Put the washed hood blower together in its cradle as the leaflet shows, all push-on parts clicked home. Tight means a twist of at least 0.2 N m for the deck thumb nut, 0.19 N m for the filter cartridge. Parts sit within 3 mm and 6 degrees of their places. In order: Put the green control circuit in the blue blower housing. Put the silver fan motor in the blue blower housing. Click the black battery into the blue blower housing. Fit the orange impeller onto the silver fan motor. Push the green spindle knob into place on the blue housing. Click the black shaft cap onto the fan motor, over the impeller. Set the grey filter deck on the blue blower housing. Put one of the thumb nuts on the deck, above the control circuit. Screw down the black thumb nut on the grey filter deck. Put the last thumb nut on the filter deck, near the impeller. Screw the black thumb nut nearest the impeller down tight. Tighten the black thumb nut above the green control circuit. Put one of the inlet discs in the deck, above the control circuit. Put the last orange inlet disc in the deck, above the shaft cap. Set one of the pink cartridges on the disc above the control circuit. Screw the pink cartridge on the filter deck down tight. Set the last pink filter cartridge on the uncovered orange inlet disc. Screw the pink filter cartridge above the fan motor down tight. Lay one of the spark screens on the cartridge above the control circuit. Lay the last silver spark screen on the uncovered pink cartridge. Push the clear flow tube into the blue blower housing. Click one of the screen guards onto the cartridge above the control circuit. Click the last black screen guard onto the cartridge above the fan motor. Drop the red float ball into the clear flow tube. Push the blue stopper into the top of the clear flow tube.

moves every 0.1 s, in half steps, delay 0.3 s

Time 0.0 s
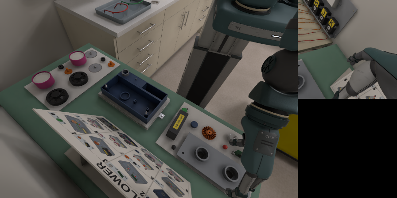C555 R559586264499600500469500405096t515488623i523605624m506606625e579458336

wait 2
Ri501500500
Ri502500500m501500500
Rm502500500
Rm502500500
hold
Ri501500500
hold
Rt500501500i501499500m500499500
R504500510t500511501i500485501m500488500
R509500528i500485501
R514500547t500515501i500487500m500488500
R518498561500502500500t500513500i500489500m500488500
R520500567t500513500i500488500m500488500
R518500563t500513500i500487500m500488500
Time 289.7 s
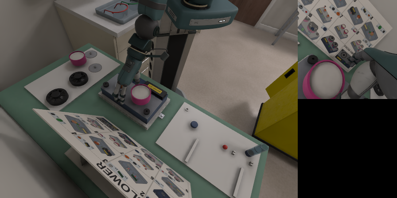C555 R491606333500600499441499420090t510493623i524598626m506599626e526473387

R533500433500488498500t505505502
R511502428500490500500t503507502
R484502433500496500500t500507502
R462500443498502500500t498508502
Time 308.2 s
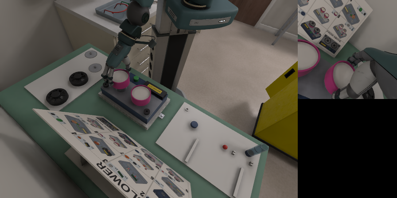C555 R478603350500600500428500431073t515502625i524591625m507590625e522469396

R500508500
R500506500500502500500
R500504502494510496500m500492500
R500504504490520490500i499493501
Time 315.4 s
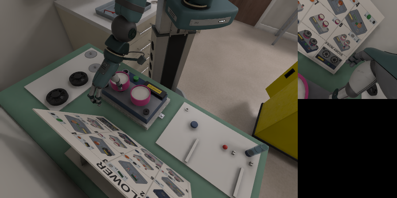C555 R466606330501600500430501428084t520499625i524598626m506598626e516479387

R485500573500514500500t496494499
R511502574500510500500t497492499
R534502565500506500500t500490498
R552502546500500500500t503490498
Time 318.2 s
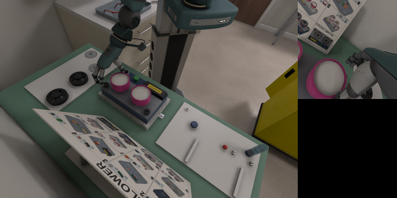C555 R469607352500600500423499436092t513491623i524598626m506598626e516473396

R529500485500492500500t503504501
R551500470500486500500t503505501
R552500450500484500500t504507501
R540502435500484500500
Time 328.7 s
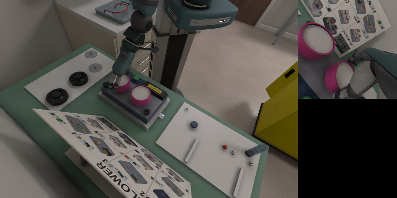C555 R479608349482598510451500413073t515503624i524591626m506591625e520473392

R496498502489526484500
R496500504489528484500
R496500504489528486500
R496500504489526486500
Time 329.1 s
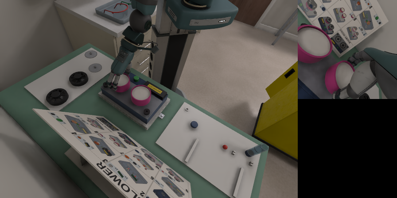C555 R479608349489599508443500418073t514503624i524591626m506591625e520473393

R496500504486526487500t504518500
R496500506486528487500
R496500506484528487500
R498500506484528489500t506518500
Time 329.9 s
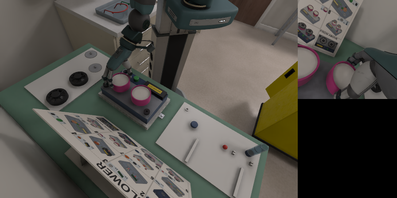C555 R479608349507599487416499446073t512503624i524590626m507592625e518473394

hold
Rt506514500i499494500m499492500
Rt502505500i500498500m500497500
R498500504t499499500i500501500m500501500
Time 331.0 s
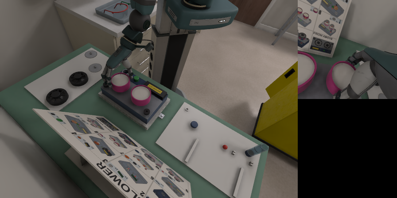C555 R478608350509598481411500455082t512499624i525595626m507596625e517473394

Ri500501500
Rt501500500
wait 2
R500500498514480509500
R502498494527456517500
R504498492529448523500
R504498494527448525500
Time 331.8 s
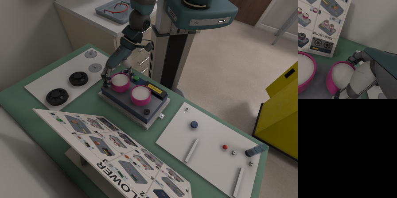C555 R478608350508599485414500450085t515497624i524597626m507597625e518473394

R506500496525448527500
R506500496521450527500
R504502498513470519500
R502502498504490506500
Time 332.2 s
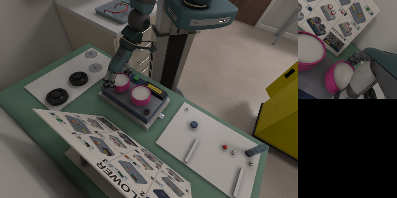C555 R478608350491599506440499420085t515497624i524597626m507597625e519473393

hold
hold
Rt500506500i500496500m500495500
hold
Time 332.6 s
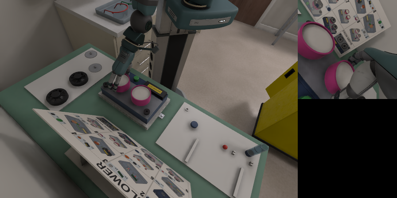C555 R479608349482598510451500413085t515497624i524597626m507597625e520473392

Rt500506500m500495500
Rt500501500i500496500m500495500
Rm500499500
Rt500502500i500501500
Rt500509501i500499500m500497500
Rt501516501i499496501m500494500
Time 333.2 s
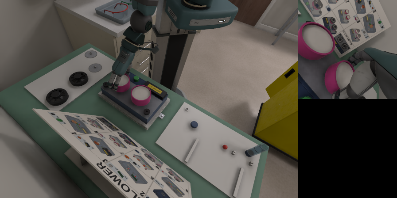C555 R479608349482598510451500413076t515501624i524592626m507592625e520473392

Rt501519500i499493500m500492499
Ri499493501m500491500
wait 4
R500500500500502500500
R498498500496510494500
R496498502492520488500
R496498502489526484500
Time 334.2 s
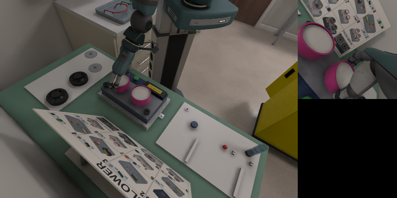C555 R479608349482598510451500413074t515503624i524592626m506592625e520473392

R494498504489528484500t505517500
R494498504489528486500t509517500i499494500
R494498506489528486500t512517500m499491499
R492500506487530485500t514517501m498491499
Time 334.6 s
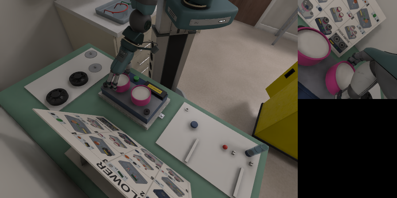C555 R479608349493600505437499422073t508503624i524591626m507592625e519473393

R492500508486530487500
R492500510486530487500
R492500510484530487500
R492500512484530489500
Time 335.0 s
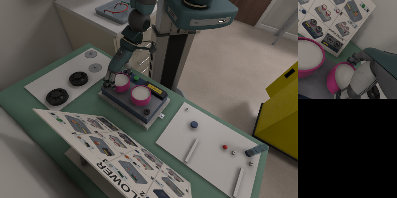C555 R479608349503600496423500436073t513503624i525590626m507592625e519473393

R491500514484526491500t503516499i498496500m498489499
R494500512490518494500
hold
hold
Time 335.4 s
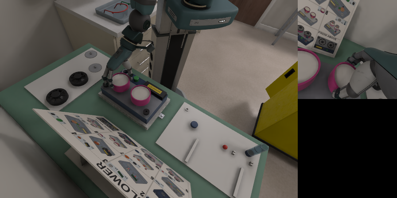C555 R479608349509598483412500452072t516504625i525591626m507593625e518473394

hold
Rt503508500i499497500m499495500
Rt499500500i500499500m500500501
Rt500498500i500502500m500502500
R496500508500502500500t500496500i500504500m500504500
Rt500493500i499506500m500505499
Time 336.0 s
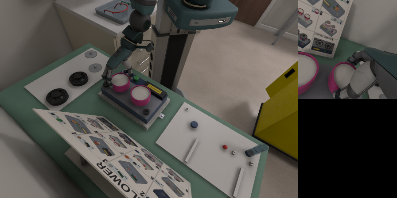C555 R479608349509598481411500454073t515504624i525591626m507593625e518473394

Ri499506500m500503500
Rt500497500i499502500m500501500
Ri500499500m500499500
hold
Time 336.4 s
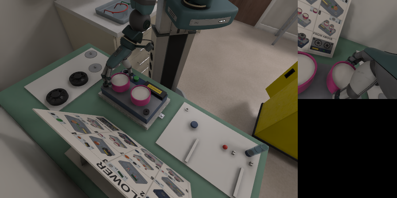C555 R478608350509598481411500455084t515498624i524597626m507598625e517473394

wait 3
R500482500t500512500i500489500m500488500
R498464502
R485450515502502500500t500512500i500490500m500488500
R471446531504506502500t500501500i499502500m500499500
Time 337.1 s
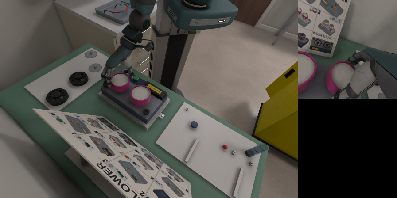C555 R478607350509598481411500455082t515498624i524595626m507595625e518472395

R452462552506508504500t501508500i499497500m500496500
R437486570510510504500t501509500i499496500m500496500
R429498577510512504500t500510500i500490500m500488500
R425500579510512504500t500510500i501490500m500488500
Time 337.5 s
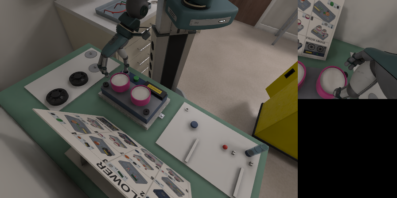C555 R474597355508598482409499458065t515507624i524588626m507587625e522467401

R425500581512510504500t500510500i501489500m500488500
R425502581512510504500t500509500i500488500m500489500
R425506581512510504500t500508500i500494500m500495500
R427516579510508504500t500503500i500493500m500496500
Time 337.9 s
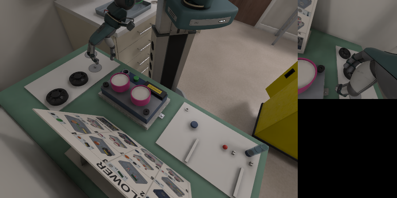C555 R457596373503599490406500466040t515520625i524576626m507573625e517466410

R435540574510506502500t500499500i500497500m500499500
R446560562508506502500t500505499i499494499m500495499
R462570543506504502500t499500500i500498500m500499500
R479570527t500506499i500496499m500498499
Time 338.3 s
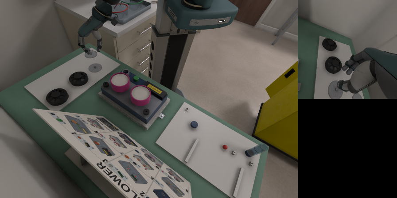C555 R442601389501600497404500472026t515526625i524567626m507567625e508471415

R491556514t500499500i500501500m500501500
R498540506i500501500
R500520504500500500500
R500506502
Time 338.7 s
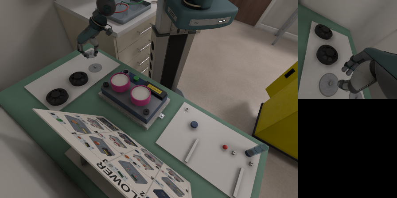C555 R436614395500600500404500473020t515529624i524564625m507565625e499479416

R500500500
hold
R500502500
R502514498
R502528496
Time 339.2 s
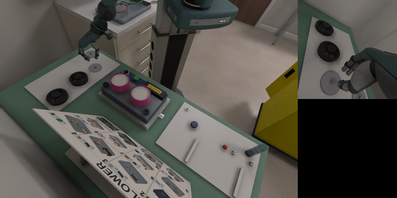C555 R436617395500600500404500474023t515527624i524565625m507565625e495483415

R502538496
R500540498
R500538500500500502500
R500530500
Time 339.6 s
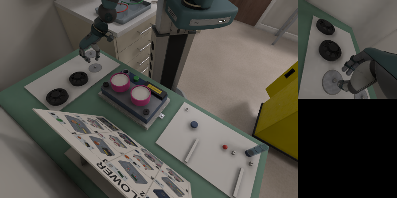C555 R437621395500600500404500473023t515527624i524565625m507565625e494486415

R502522500
R502516500
R500510500
hold
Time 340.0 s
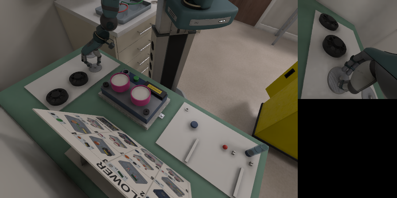C555 R437629395500600500404500473023t515527624i524565625m507565625e490492413

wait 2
Rt500504500i500495500m500496500
hold
Rt500504500i500494500
Rt500504500i500494499m500496500
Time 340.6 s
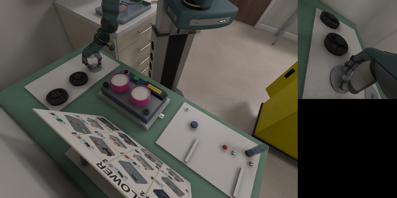C555 R437631395500600500404500473023t515527624i524565625m507565625e488494413

Ri500494500m500496501
Rt500504500i500495500m500496500
Rt500504500i500496500m500495500
Rt500504500i500494500m500495500
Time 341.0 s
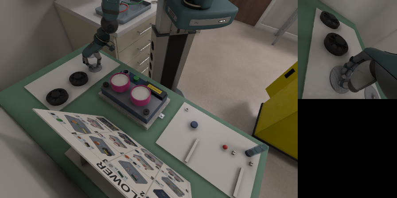C555 R437631395500600500404500473012t515532624i524558625m507561625e488494413

Rt500499500i500499500m500495500
Rt500502499i499498499m500499499
Rt500507498i499498498m499498498
Rt501512497i499497498
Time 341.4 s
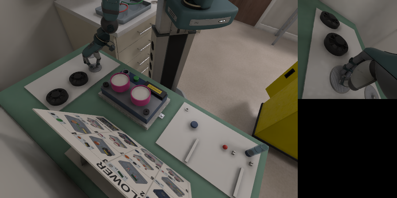C555 R436631395500600500404500473005t515535625i524554626m507556626e489494413

Rm500497498
Rt501509497i499496498m500496498
Ri499495499m500495498
hold
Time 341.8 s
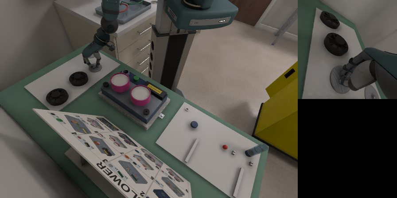C555 R437631395500600500404500473004t515536624i524553625m506556625e489494413

hold
R502482500
R502462500
R502438500
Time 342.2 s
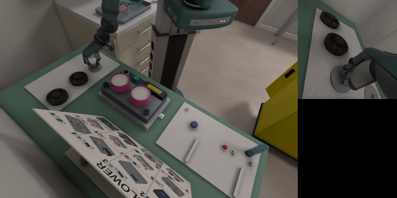C555 R437631395500600500404500473003t515537624i524553626m506556625e488494413

R502418498
R510406490500498498500
R523402479500494498500
R539414461500488500500
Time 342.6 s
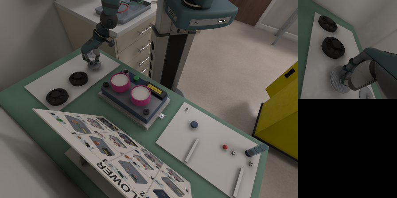C555 R437621395499600500404499473003t515537624i524553626m506556625e495484415

R556434446500484500500
R569460435500480498500
R575480425500476498500
R579494421500476500500
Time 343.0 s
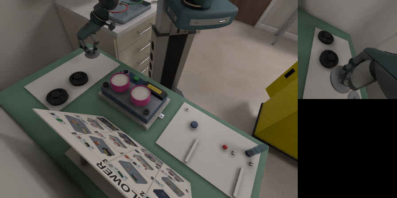C555 R442603390499600500405499469003t515537624i524553626m506556625e506472415

R581500419500474500500
R581500419500474500500
R583502419500474498500
R583502419500474498500
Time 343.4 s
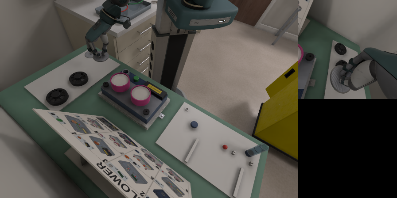C555 R457597376499600500411500454003t515537624i524553626m506556625e517466411

R583502419500472500500
R583500419498472500500
R583500419498472500500
R579500423500474498500
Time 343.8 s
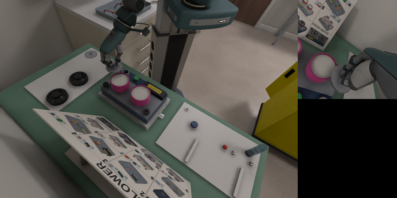C555 R476597358500600501424500435003t515537624i524553626m506556625e525465402

R571502429500478498500
R560502440498480500500
R550502452498484500500
R533510469t500507498
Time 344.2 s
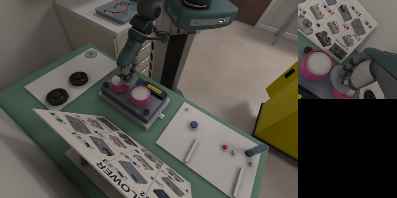C555 R492597342500600501438500421003t515537624i524553626m506556625e531465396

R517518485500496498500
hold
R504504498
R504500500498500500500
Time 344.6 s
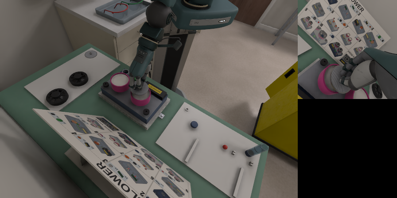C555 R500598335499600500446500416003t515537624i524553626m506556625e533466392

hold
hold
hold
R500502498496502502500
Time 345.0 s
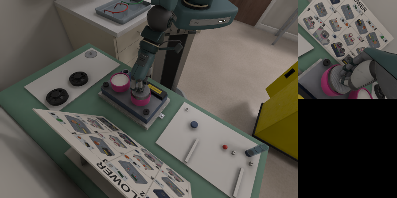C555 R501600334500600500446500416003t515536624i524552625m506556625e533467391

R498502498490504502500
R498506498
R500510500
R500510500
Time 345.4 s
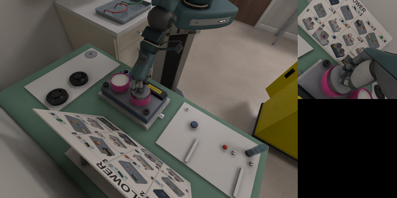C555 R501600333499600498445497416003t515536624i524552625m506556625e533467391

R500510500
R500510500
R500508500
R500506500
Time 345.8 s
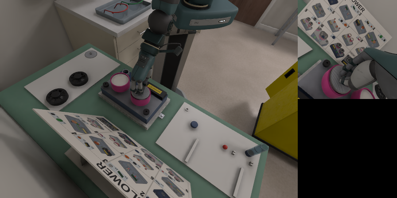C555 R501602333499600496445496417003t515536624i524552625m506556625e532469389

hold
hold
Rt500507498
Rt500503499i499498499m500498499
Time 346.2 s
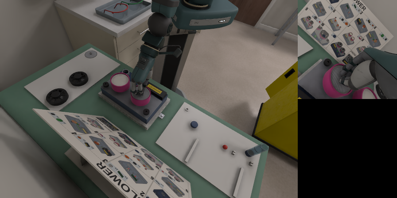C555 R501604333499600496445496417003t515536624i524552625m506556625e531470388

Rt500499500i500501500m500501500
Rt500497500i500503500m500503500
Rt500495500i500505500m500505500
Rt500493500i500511500m500507500
Rt500492500i500510500
Rt500493501i500506500m500503500
Rt500494501
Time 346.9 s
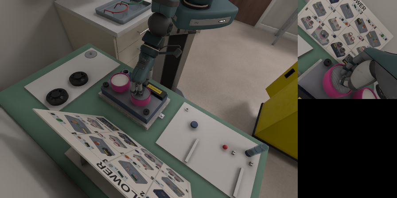C555 R501604333499600496445496417008t515534624i524555625m506559625e531470388

hold
hold
R500502500
Rt500498500
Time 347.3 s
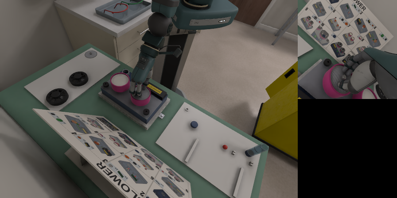C555 R501604333499600496445496417022t515527624i524564625m506564625e531470388

Rt500496500i500502500m500502500
R498490502
R498472504
R481466521500506500500t500502500
R460472549500514500500t500504500
R441484568500522500500
R431494579502526500500t500503500
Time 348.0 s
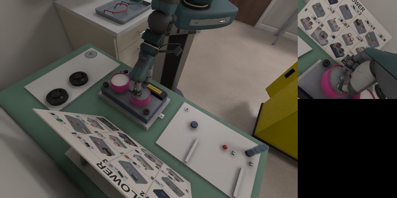C555 R500600334499600496444496417027t515523624i524566625m506566625e532467392

R427500585502528500500
R425502587502528500500
R423502589502528500500
R423500591502528500500
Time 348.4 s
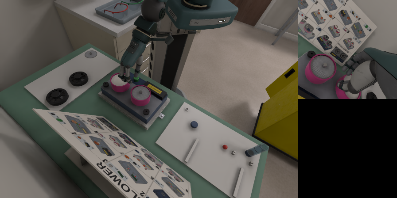C555 R490597346498600496433496426024t515527624i524566625m506566625e530465398

R423500591502528500500
R423500591502528500500
R422500593502528498500
R422500593502528498500
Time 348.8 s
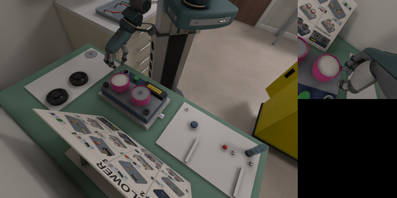C555 R472597367498600497417497444023t515528624i524566625m506566625e522464408

R422500593502526500500
R424500593502526500500
R424500593502526500500
R424500593502524500500
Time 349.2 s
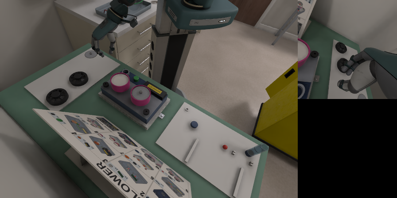C555 R456597385499600499407499462023t515528624i524566625m506566625e516465416

R425504591502522500500
R425508591502522500500
R431526587502520500500
R439550578502516500500
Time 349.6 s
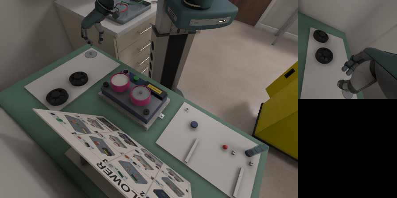C555 R443597401500600499402499478023t515528624i524566625m506566625e511467421

R454566558502512500500
R471574539
R485564521500504502500
R494548510500502502500
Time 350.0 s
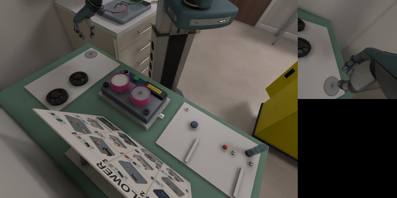C555 R428603418500600500400500492023t515528624i524566625m506566625e501474428

R500528504
R500512502
R500502500
hold
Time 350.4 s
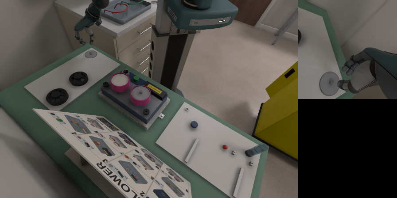C555 R424617424501600500400501496023t515528624i524566625m506566625e491485430

hold
R500510498
R502524496
R502534496
